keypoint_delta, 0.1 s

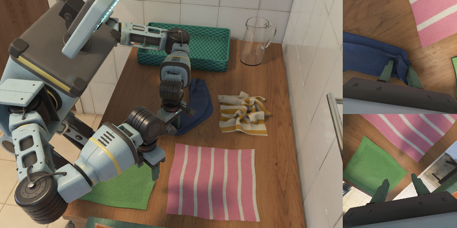R -72 870 647, -1 100 0, 70 1 -71, 60. L 8 1007 954, 4 100 4, -72 6 -70, 35. Base. Camera 1021, 0 70 72, 100 0 0

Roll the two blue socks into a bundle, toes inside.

R501501500499499499499499499 L506505508505500504495502493 B500500500
